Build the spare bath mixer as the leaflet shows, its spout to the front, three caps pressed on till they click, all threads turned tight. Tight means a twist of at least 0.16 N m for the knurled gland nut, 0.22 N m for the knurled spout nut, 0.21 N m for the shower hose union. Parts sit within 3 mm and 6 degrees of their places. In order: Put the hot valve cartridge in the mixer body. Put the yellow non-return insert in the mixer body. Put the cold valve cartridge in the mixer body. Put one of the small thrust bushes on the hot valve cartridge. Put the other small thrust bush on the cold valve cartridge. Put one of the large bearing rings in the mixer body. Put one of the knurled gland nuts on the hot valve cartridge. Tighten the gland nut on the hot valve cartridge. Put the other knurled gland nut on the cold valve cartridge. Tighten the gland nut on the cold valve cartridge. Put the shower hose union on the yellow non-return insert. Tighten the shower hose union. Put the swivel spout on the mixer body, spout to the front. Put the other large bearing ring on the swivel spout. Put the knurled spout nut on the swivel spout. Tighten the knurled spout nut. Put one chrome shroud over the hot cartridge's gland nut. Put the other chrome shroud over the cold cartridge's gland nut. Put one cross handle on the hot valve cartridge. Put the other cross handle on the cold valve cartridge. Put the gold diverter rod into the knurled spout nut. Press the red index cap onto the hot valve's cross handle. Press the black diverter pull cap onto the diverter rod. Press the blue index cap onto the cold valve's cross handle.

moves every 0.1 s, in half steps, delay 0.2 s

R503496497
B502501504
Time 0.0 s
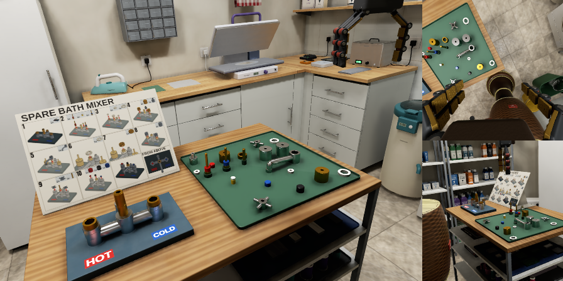C525 R599539418500600499600500505132e626409337

B505504515
R500498500 B511507530
B516511544
B520514556
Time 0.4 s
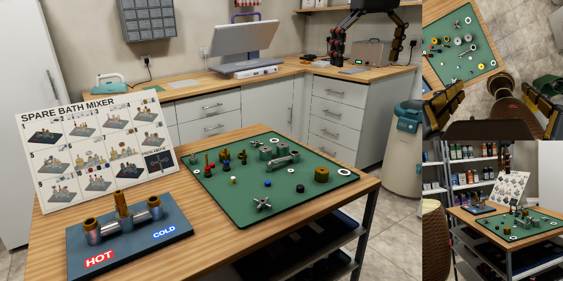C525 R593539418500600499600500509132e623409339

B523517566
B526519573
B527520576
B526519575
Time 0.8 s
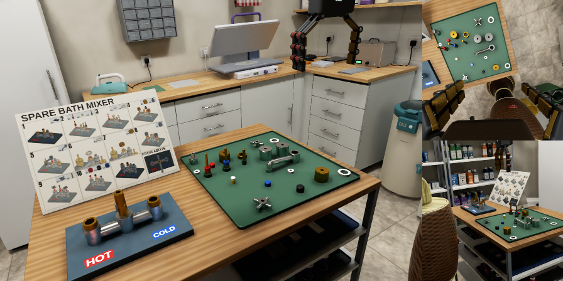C525 R564539418501600499596500527132e608409345

B525518571
B523516564
B520514554
B515511542
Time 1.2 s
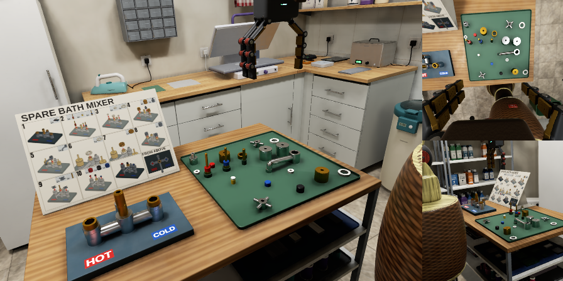C525 R532539410501600500589499546132e592409347

B510507527
B504503512
hold
hold
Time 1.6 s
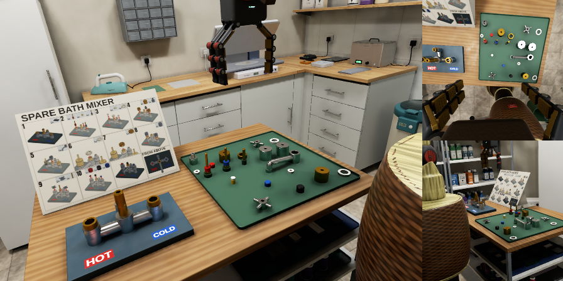C525 R520539405501600500584499554132e585409347

hold
hold
hold
hold
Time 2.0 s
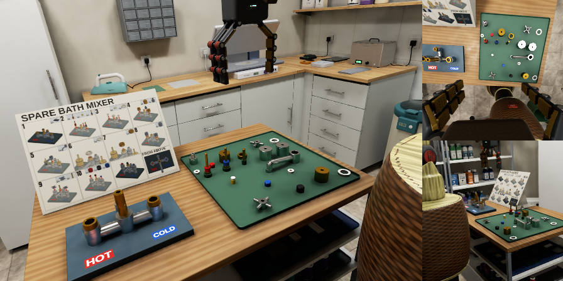C525 R520539405501600500584500554132e584409348

hold
hold
R504486499500500500460
R500478502500500500460
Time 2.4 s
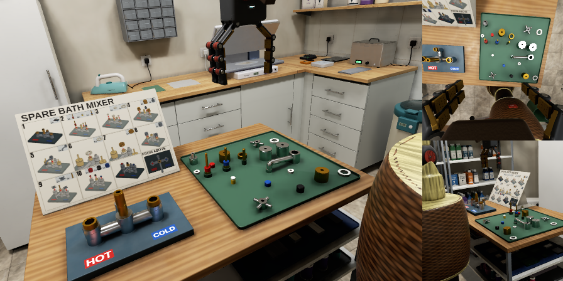C525 R520539405501600500584500554132e584409348

R494486508500500500460
R487508515
R476540528500500500460
R466566539500500502460
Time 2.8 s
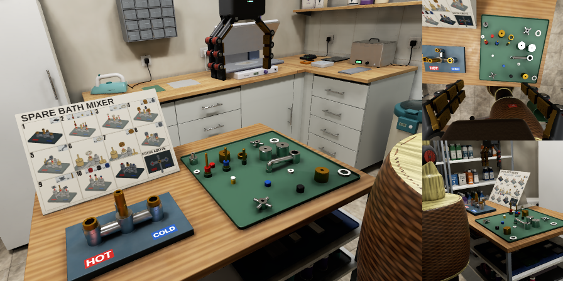C525 R519538406501600499584499554125e583410349

R461582542500500500460
R459588543500500502460
R459590543502500501460
R461588542502500501460
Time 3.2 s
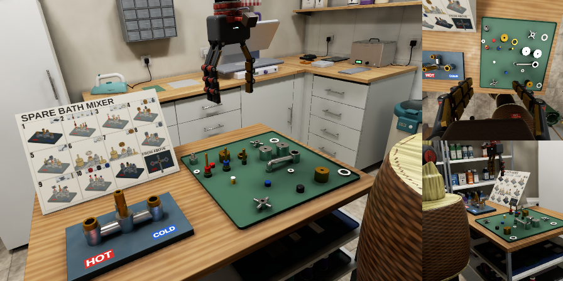C525 R510554415501600499584499554089e570418361

R461588542503500503460
R461590542501500504461
R461590542
R461586542
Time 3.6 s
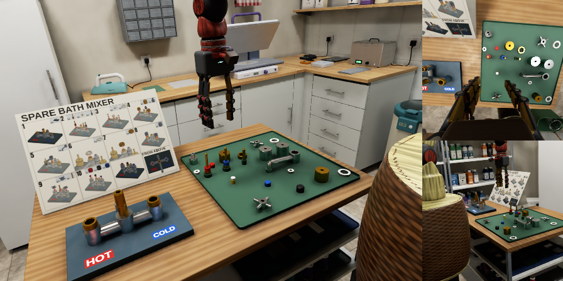C525 R501573424501600499584500554052e557431373

R466578539
R473566531502498501500
R484546520
R492530510
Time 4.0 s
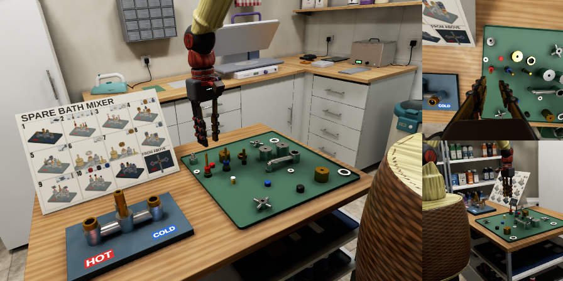C525 R493591433501600499584500554032e547445383

R499512504
hold
hold
hold
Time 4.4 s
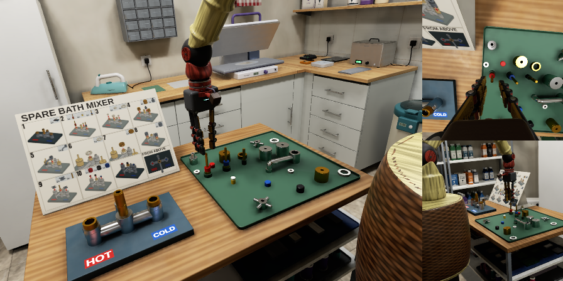C525 R492595434501600499584500554032e545448385

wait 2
R504494499
hold
R504494499
hold
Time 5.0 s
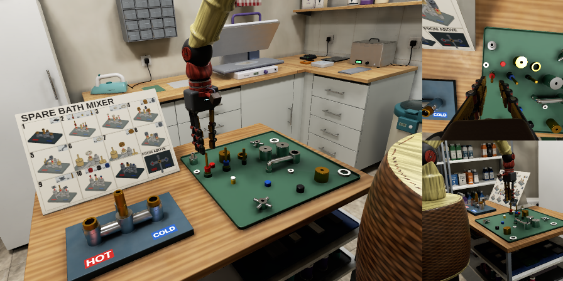C525 R492595434501600500584500554032e545448385

hold
R502508500
R502522500
R502542500
R500552500
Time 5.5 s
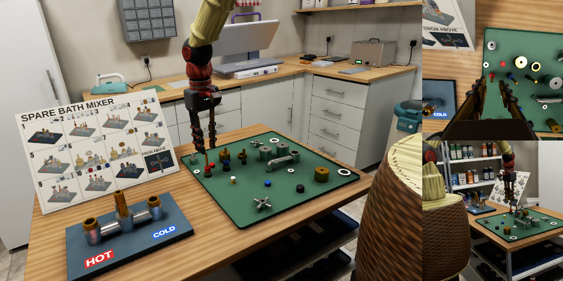C525 R492596434501600499584500554032e544450386

R502556500
R502548500
R504534499
R503520497500500502476
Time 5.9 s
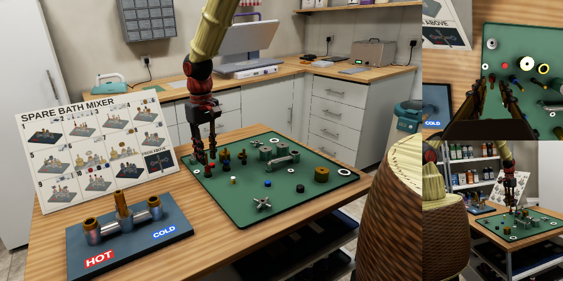C525 R492608434501600499584500554032e540457389

R504508499
R504502499
hold
hold
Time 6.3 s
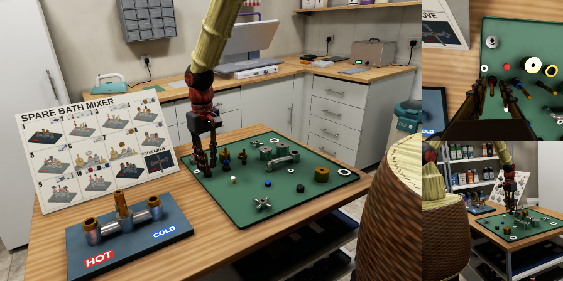C525 R492612434500600499584500554032e540459390

hold
hold
hold
hold
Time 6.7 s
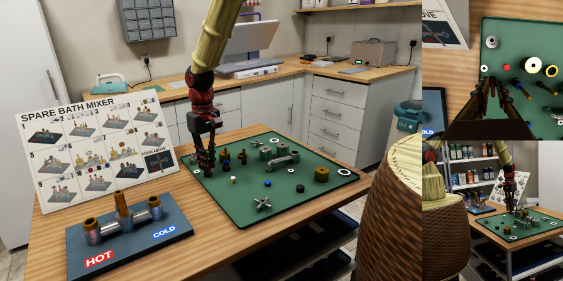C525 R492612434500600499584500554019e540459390

R504482499
R503468497
R501456498
R496452493
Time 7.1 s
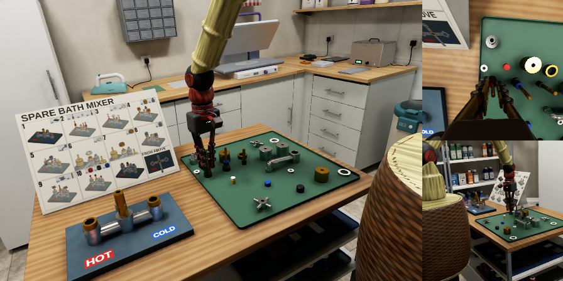C525 R492611434500600499584500554018e541457389

R480450476
R463448455500502500500
R445450435
R435450427500502500500
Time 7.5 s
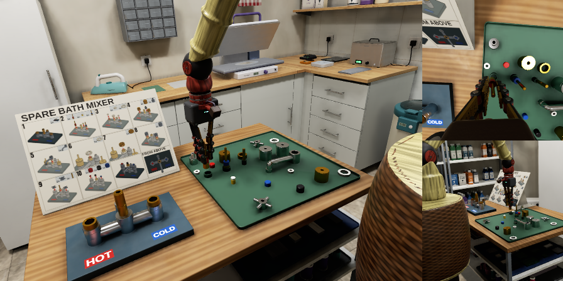C525 R489601431500600500584500554018e541451384

R432452424500504498500
R432454424
R434456421500502500500
R434456421
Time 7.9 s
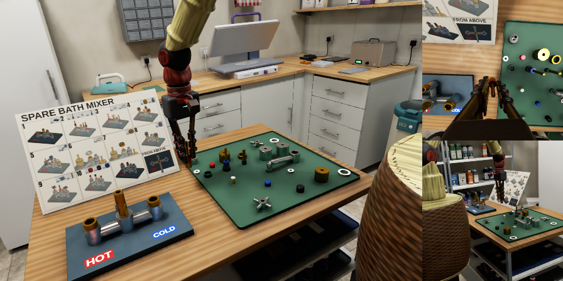C525 R475592416501600500585499552018e536447373

R432454422499504502500
R432456422
R434458421498502500500
R432456422500502500500
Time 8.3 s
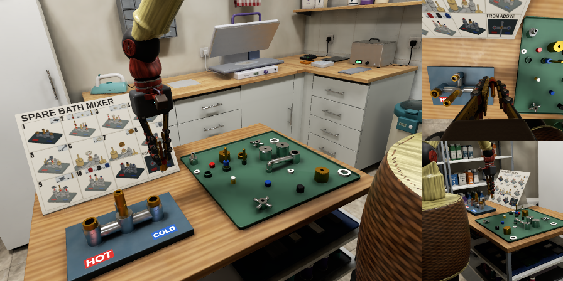C525 R460583400501600501586499550018e531445362

R432454422500504500500
R432458422
R431468420
R431482420500502500500
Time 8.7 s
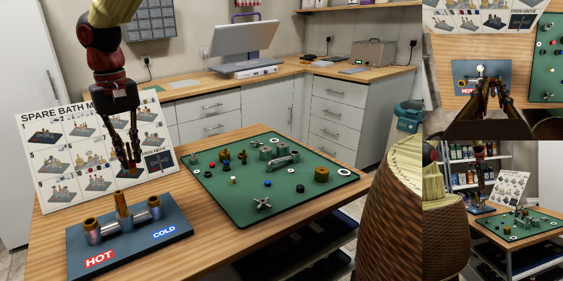C525 R445575384502600501587498549018e526446353

R440510428
R451536442499502502500
R468558462499502502500
R483562479
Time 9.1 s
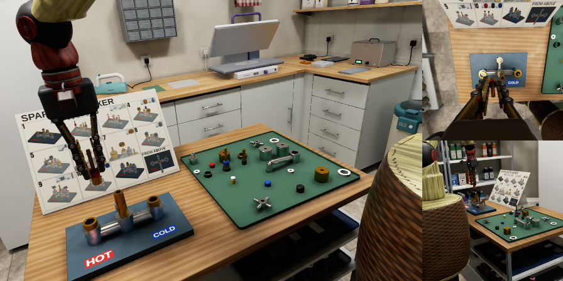C525 R431575368503600501588497548018e518454346

R496552491
R503534495
R506514499
hold
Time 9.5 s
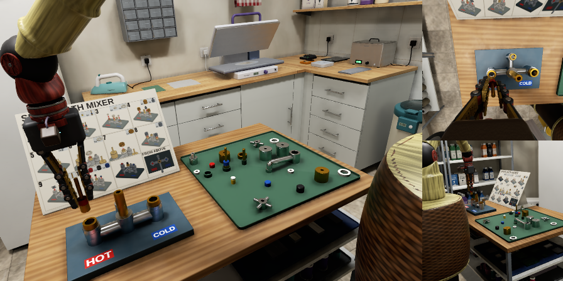C525 R426587364502600501588498547018e513461345

hold
R502496500
R500498502
R500500502
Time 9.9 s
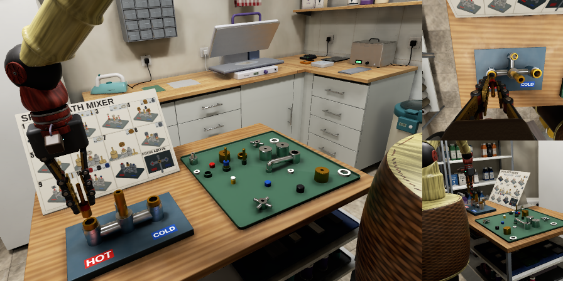C525 R427588364502600501588498547018e513461345

R501502504
R501502504500500500500
R501504504
R500504502500500498500
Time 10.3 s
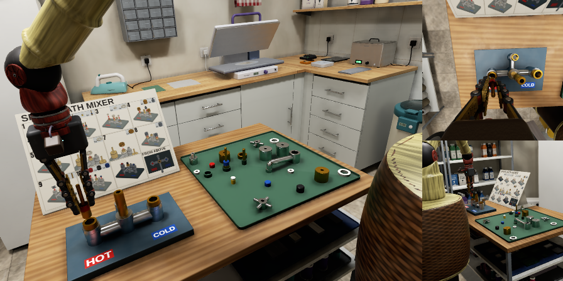C525 R426590365502600501588498547018e513462346

R500504502
R500502502
R502502501
R504504501
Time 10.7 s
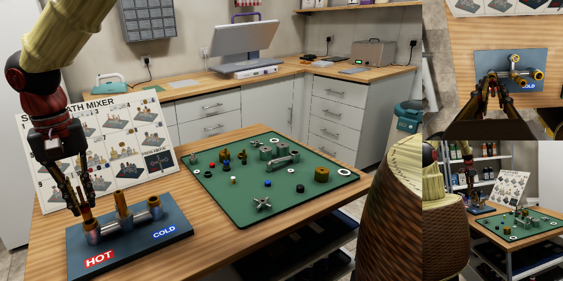C525 R425591365503600500588497547018e511465346

R504504501
R502504500
R502502500
R504502499
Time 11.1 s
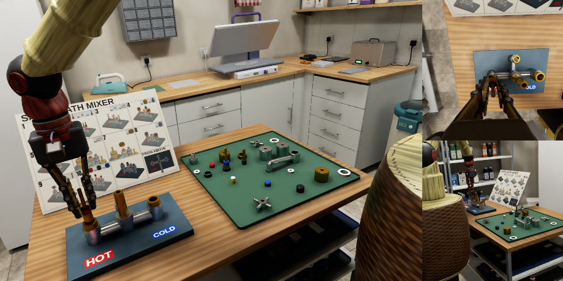C525 R426593366503600501588497547018e511466347

R504502499
R504502499
R504504499
R504506499
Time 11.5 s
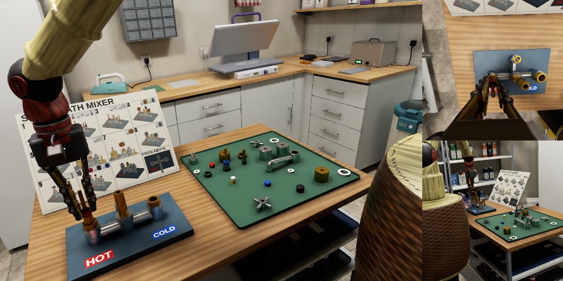C525 R425594366503600501588497547018e511467347

R504508499
R504506499
R504506499
R504506499
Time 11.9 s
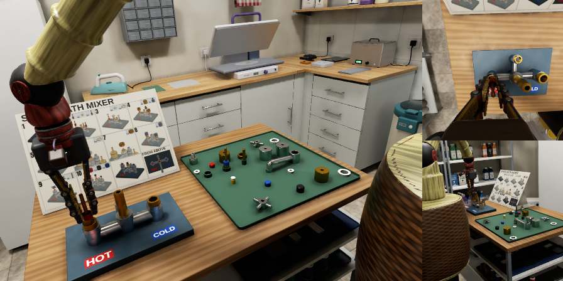C525 R425597366503600501588497547018e510468347

R502506500
R502506500500500500512
R504502499
R504496499
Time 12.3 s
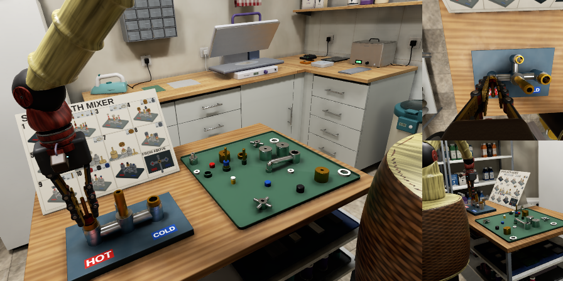C525 R425599366503600501588497547018e509470347

hold
hold
hold
hold
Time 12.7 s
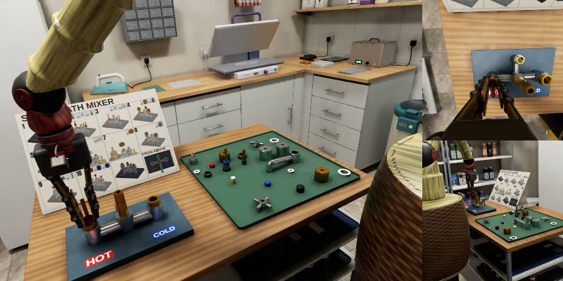C525 R425599365503600500588497547026e509470347

hold
hold
R504480499500500500496
R504458499
R506428501
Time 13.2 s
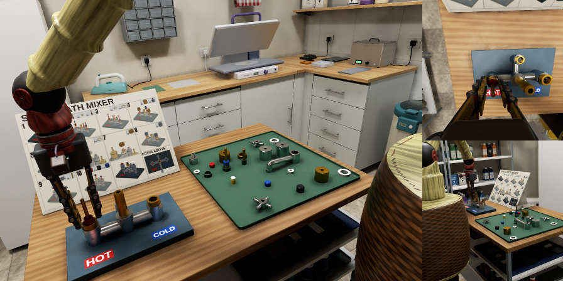C525 R425599365504600500588497547030e510469347

R514406505
R526398514
R543408525
R561436539500502500500
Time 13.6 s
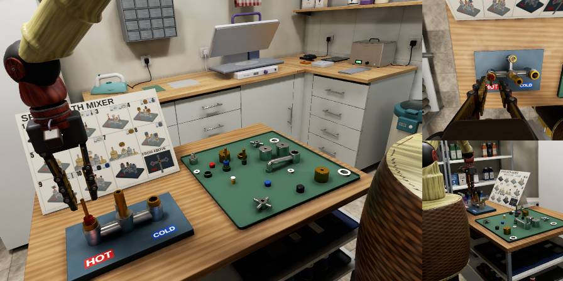C525 R428582367503600501588497547026e515457347

R576466550
R588498557
R590518559
R590532559
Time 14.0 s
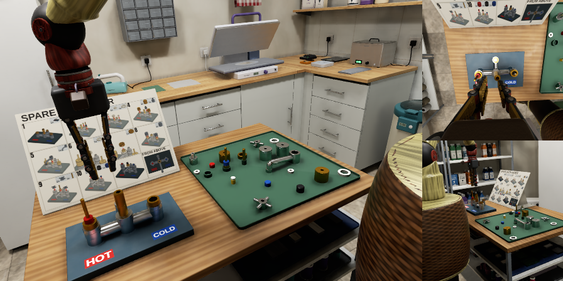C525 R442574376502600501589498546026e526446351

R590534557500500500500
R589536555
R589536555
R590536557
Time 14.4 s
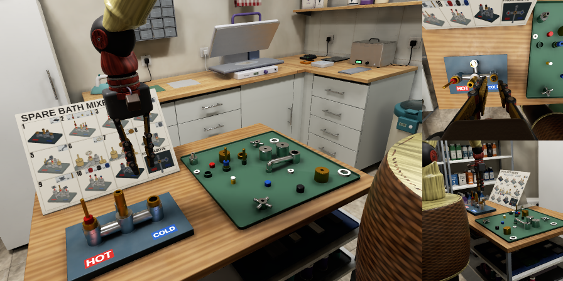C525 R460582388502600500589498546026e533442357

R588536557
R590536557
R590536557500500502500
R590536557
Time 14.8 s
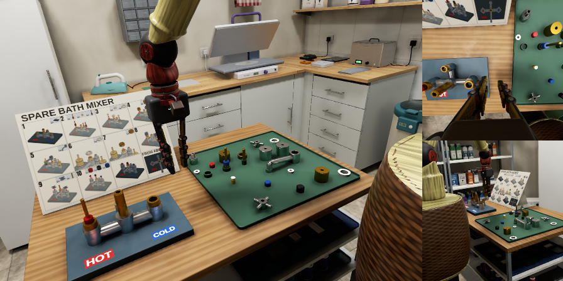C525 R479590400502600500589499546026e539442365

R588536557
R587538555
R585538554
R577536547
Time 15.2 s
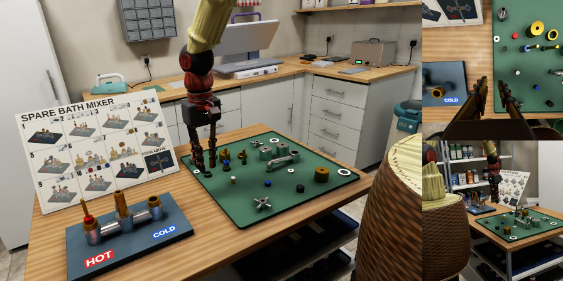C525 R497598412500600499589500546026e545443375

R565532540
R545524526
R528516516
R512506507
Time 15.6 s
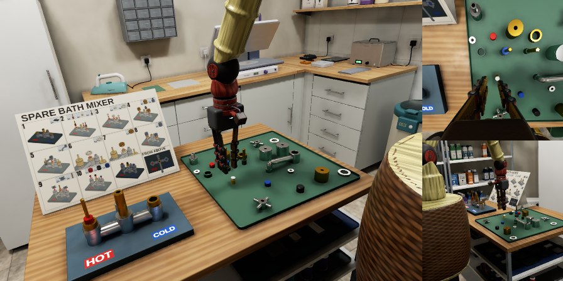C525 R510606420500600499589500546026e550446382

hold
hold
hold
R504506499
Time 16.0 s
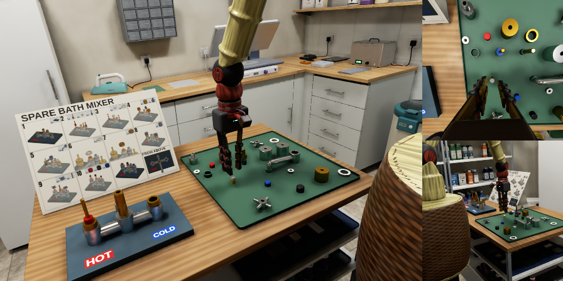C525 R511607421501600500589499546026e550447383

R504516499
R503524497
R502526500
R502524500
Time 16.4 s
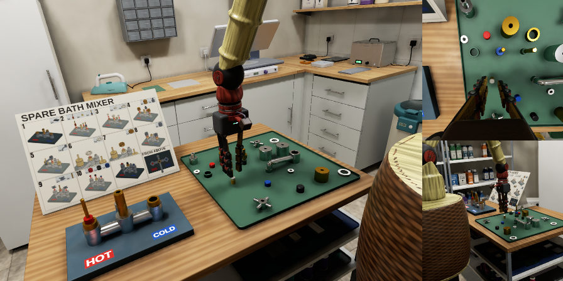C525 R512610421501600500589499546026e549450384

R502514500500500502474
R503506497
hold
R504498499
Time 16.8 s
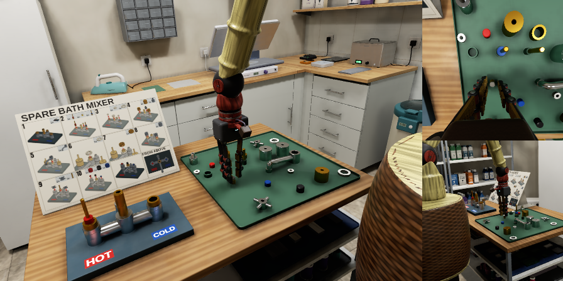C525 R511615421500600500589500546026e547452386

hold
hold
hold
hold
hold
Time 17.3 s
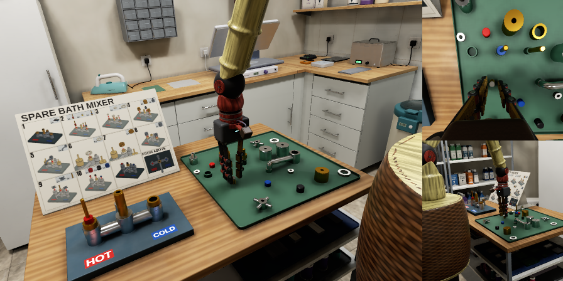C525 R512615421500600500589500546026e547453386

hold
hold
hold
hold
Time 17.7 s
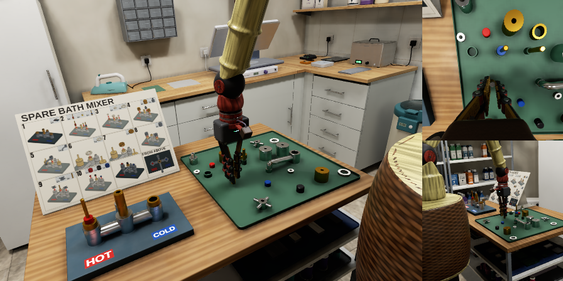C525 R512615421500600500589500546012e547453386

hold
R502486500
R497474497
R479464489
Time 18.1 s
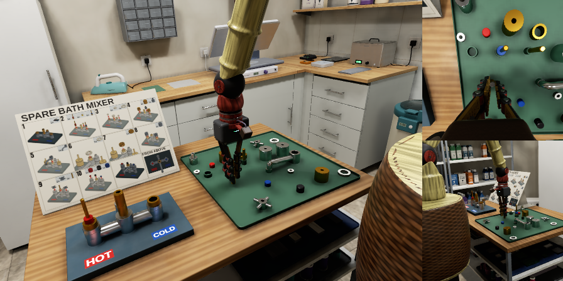C525 R512615421500600500589500546011e547452386

R458462479500500498500
R430462467
R412464457501500498500
R402468453
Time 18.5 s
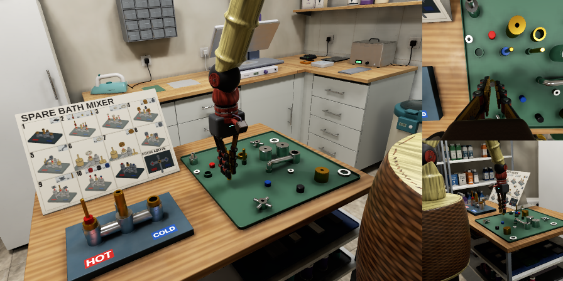C525 R505608418501600500589499546011e545449380

R402470451
R402472453500498500500
R404470453
R402470453500500500500
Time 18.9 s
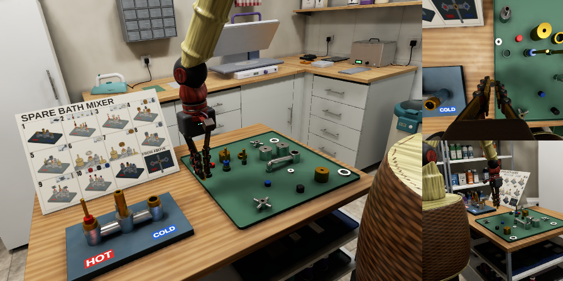C525 R484602409503600501589497546011e536450371

R402472451500500500500
R400472452500500500500
R402474453500500500500
R404474453500500500500
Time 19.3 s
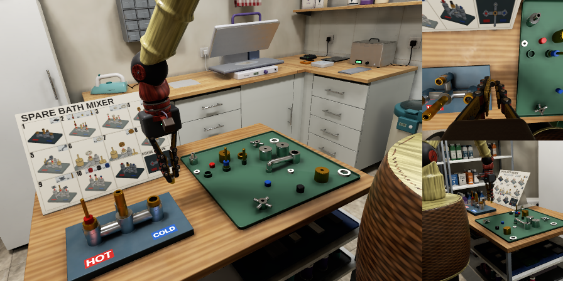C525 R463597399504600502588495547011e527454364

R407478456502500500500
R421486461
R439494469
R465504482
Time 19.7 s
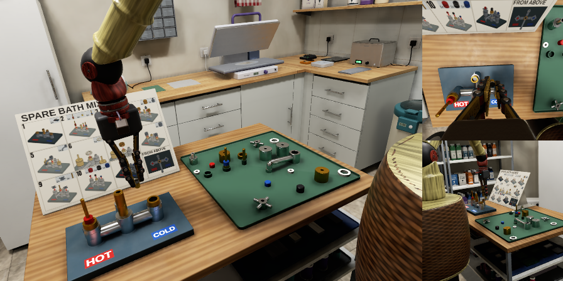C525 R442593390506600503588493547011e518461358

R486510491
Re480520503
hold
R504496499500500500500
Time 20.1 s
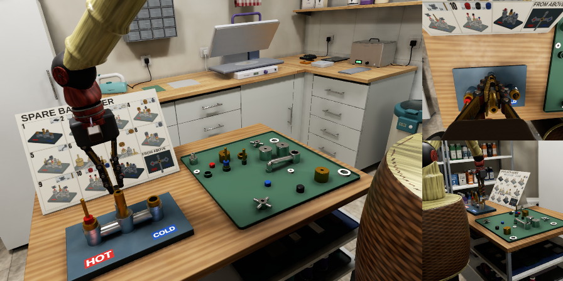C525 R435595387506600503588494546011e515465357

hold
hold
R502498500
R504500501
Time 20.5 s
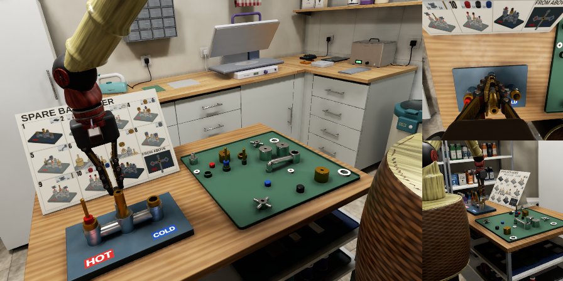C525 R435595387506600503588494546011e514465357

R504500501
R504500501
R504502499
R504504499
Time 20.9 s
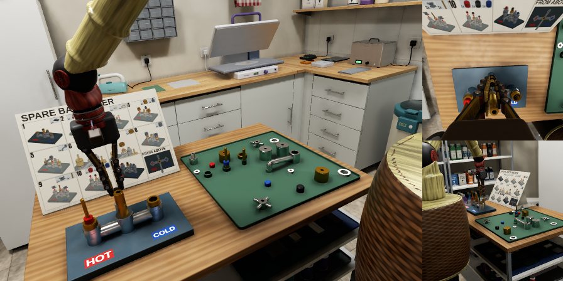C525 R435596387506600503588494546011e514465357

R504502499
R504500499
R504500499
R502502500
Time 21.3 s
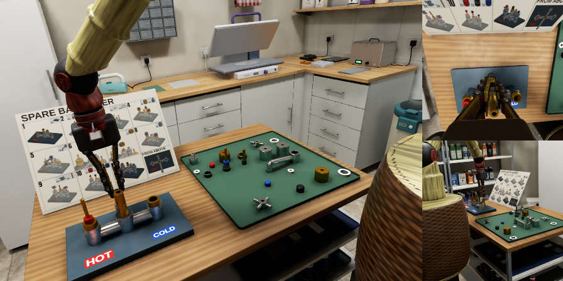C525 R435597387506600503588494546011e514466358

R502504500
R504506499
R504510499
R504510499
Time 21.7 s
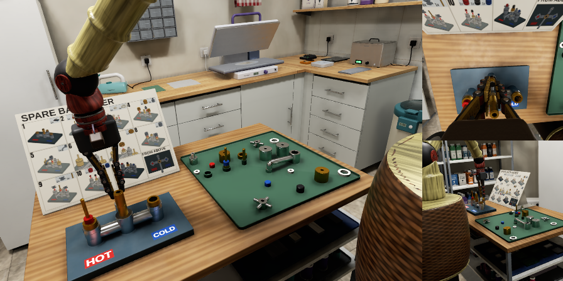C525 R435598387506600503588494546011e514467358

R504506499
R504504499500500500513
hold
hold
